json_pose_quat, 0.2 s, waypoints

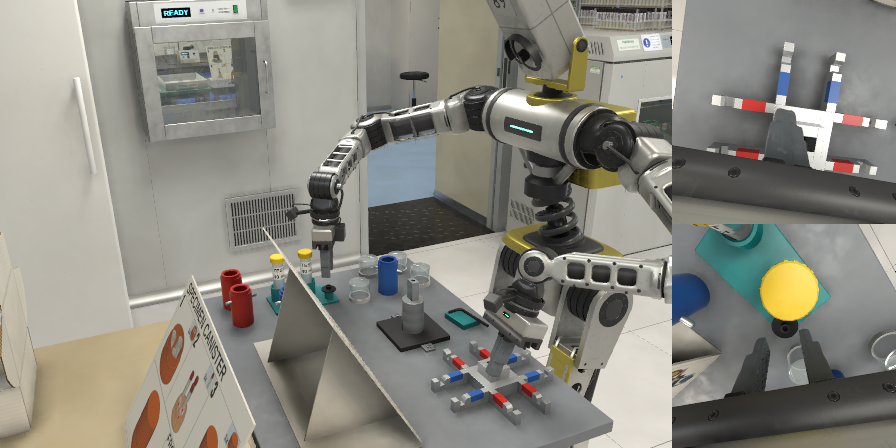R 474 -225 87, 0 0 -100, -52 -85 0, 34. L 343 254 60, 37 -2 -93, -4 -100 1, 0. Base. Camera 959 1025 722, -35 -86 -36, -92 39 -3
{"right": {"position": [0.474, -0.225, 0.087], "rotation": [0.001, -0.963, 0.271, 0.001], "gripper": 0.034}, "left": {"position": [0.343, 0.254, 0.060], "rotation": [0.007, 0.982, -0.020, 0.187], "gripper": 0.000}, "base": [0.000, 0.000, 0.000]}

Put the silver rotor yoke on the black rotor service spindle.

{"right": {"position": [0.474, -0.224, 0.087]}, "left": {"position": [0.337, 0.247, 0.079], "rotation": [0.005, 0.983, -0.016, 0.183], "gripper": 0.040}, "base": [0.000, 0.000, 0.001]}
